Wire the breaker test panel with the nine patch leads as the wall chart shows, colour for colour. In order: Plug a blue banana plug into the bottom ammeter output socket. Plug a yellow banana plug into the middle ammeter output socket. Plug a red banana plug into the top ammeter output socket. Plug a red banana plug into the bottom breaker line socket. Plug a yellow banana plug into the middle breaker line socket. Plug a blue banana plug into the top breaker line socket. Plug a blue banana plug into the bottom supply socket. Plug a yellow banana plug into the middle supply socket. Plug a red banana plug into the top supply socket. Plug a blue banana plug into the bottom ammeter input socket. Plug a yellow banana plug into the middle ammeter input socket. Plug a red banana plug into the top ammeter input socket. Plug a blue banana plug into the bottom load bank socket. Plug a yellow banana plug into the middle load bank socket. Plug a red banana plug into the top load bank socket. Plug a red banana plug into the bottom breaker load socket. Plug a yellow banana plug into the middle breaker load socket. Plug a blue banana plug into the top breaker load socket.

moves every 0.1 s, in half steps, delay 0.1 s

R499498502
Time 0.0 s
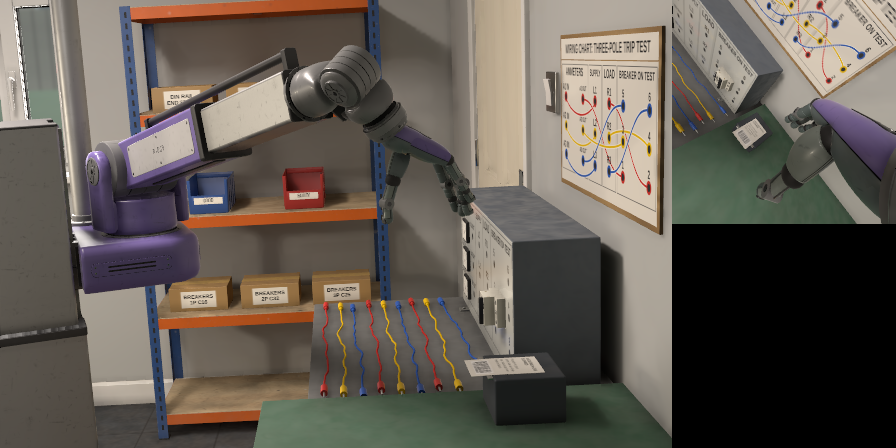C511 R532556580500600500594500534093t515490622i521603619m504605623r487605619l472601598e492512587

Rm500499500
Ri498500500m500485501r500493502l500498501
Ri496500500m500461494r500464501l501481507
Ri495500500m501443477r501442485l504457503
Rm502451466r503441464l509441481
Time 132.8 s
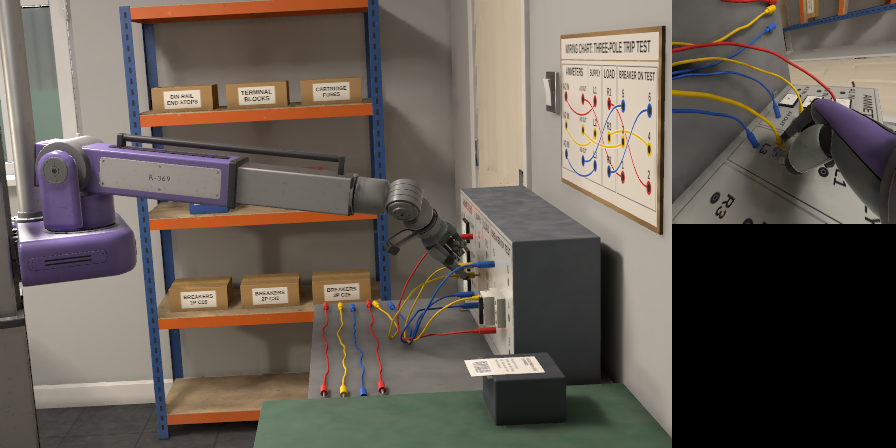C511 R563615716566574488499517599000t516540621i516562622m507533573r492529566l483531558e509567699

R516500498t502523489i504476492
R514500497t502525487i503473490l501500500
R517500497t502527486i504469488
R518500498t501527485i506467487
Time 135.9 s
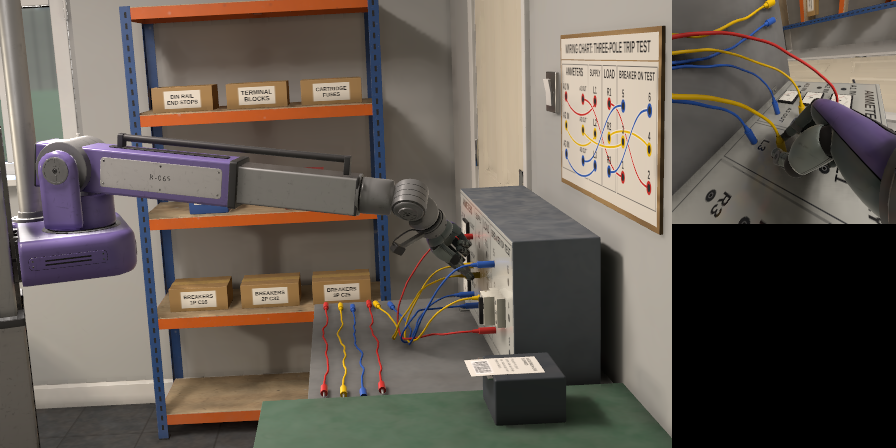C511 R566615716566574488499517599002t516533621i515568623m507532571r492528565l482530558e511567699

Ri500502500m500501507r499501507l500501506
Ri500498500m499503510r499501504l500501504
Rm499502507r500501503
R493490500m500502507r500501503l500502504
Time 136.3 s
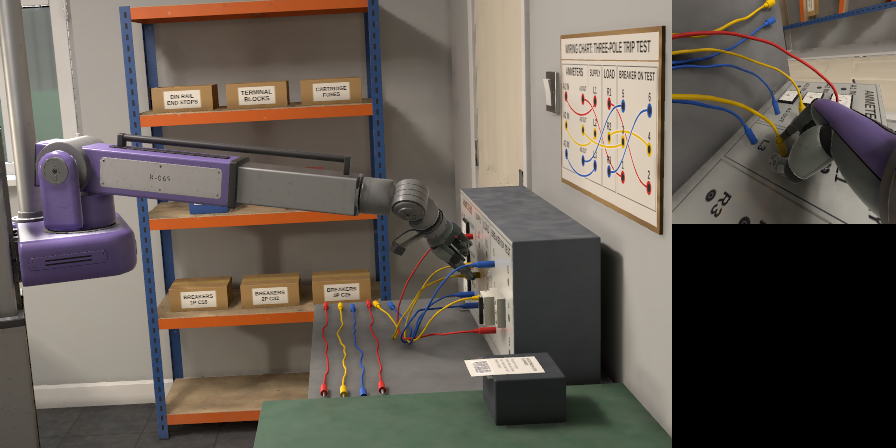C511 R566615716566574488499517599009t515528622i515568623m506535583r492530573l482531564e511567699

R484476499m500501503r500501503l500502504
R464466496500504500500m500501502r500501503l500501502
R442466493501514498500r500501503l500500502
R418470489501526498500l500500503
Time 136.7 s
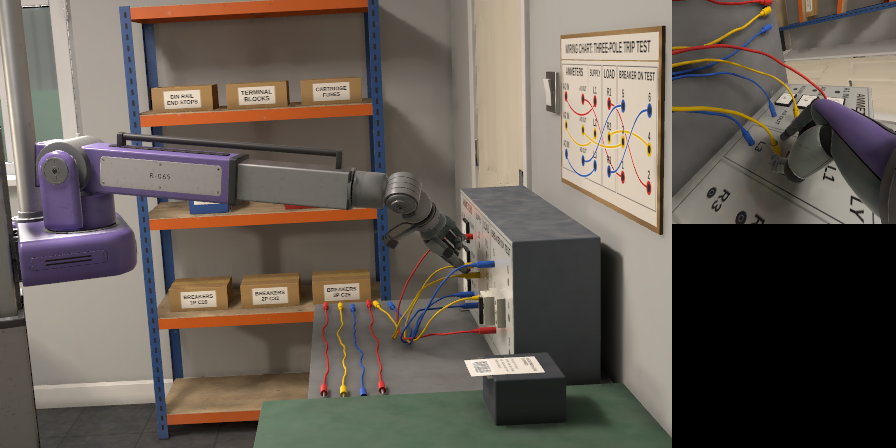C511 R559609715566574485503517599009t515528622i515568623m506536586r492531577l482532568e503563700

R402478486502536497500
R395484481502542497500t500502501i501497500
R392488474502546497500t500503499i501494499r500500499
R401494461502548497500t501512496i502486497m500499497r500499496l501499498
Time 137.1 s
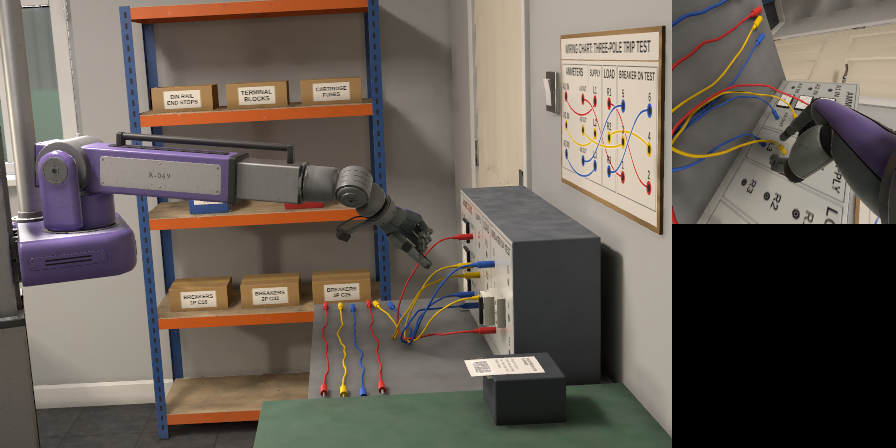C511 R538606711561573468531515594006t515529622i516565623m506536586r492531578l482532570e477560704

R411504446502550497500t500500499i500501500m500500501r500500499l500500501
R428514428502552497500t500506498i500496499m500500499r500500499l501500500
R447524417504552498500t501514495i502487496m500499496r500499496l501500497
R463530406502550497500t504526489i505473490m500498496
